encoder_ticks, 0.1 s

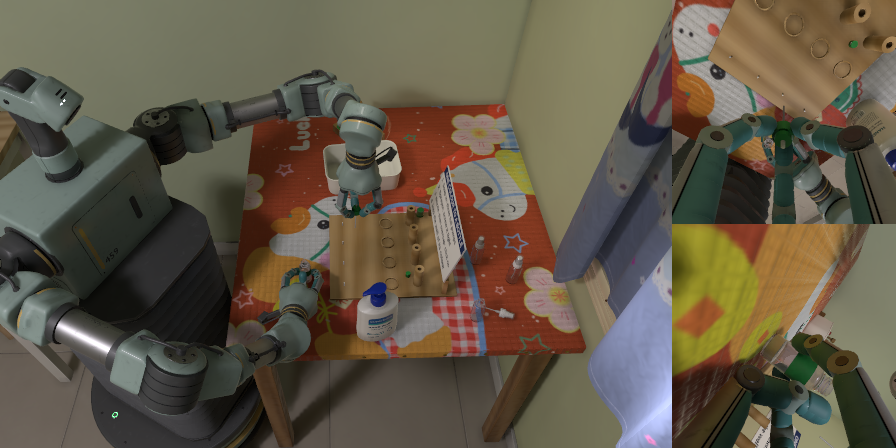R joints 88 1 -129 82 -147 -36 -117, 386 211 23, -36 84 -40, -14 37 92, 30, tips 0 29 103, 18 6 152, -19 7 152. L joints 87 54 -65 101 -144 148 -4, 467 324 197, -5 -4 -100, 99 13 -5, 15, tips 0 15 146, 15 -8 146, -13 -7 147. Torso joints 253. Base. Camera 828 -375 1102, -32 55 -77, 88 48 -3
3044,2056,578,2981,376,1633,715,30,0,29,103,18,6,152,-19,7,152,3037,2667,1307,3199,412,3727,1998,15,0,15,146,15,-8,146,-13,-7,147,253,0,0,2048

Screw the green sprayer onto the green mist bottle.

3047,2053,573,2981,381,1635,713,15,0,28,102,1,2,145,-1,2,145,3048,2651,1315,3253,426,3754,2406,0,0,7,142,4,-1,141,-3,-2,142,252,0,0,2048
